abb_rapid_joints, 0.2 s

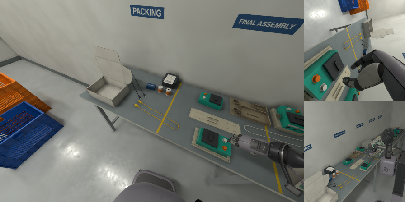R joints 114 113 74 130 -68 -63 -74, 359 -278 172, 43 -5 -90, 17 98 2, 13, tips 13 21 105, 12 58 105, 5 36 62, -8 34 55. Torso joints 752. Base. Camera 122 20 621, 61 19 -77, 30 -95 0
MoveAbsJ [113.5,112.8,74.0,130.2,-67.8,-62.6,-74.0], vmax, fine, tool0;
g_MoveTo 13.4;
Set_thumb [12.5,21.1,104.6];
Set_index [12.5,58.2,105.1];
Set_middle [5.0,36.0,62.2];
Set_ring [-8.2,34.2,55.1];
Set_torso [752.3];
Set_base [0.0,0.0,0.0];

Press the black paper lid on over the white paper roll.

MoveAbsJ [114.6,115.9,77.2,130.1,-65.4,-67.6,-75.2], vmax, fine, tool0;
g_MoveTo 13.2;
Set_thumb [13.1,20.4,104.7];
Set_index [12.3,57.8,105.1];
Set_middle [4.7,36.3,61.8];
Set_ring [-8.2,34.0,54.7];
Set_base [0.0,0.2,0.0];
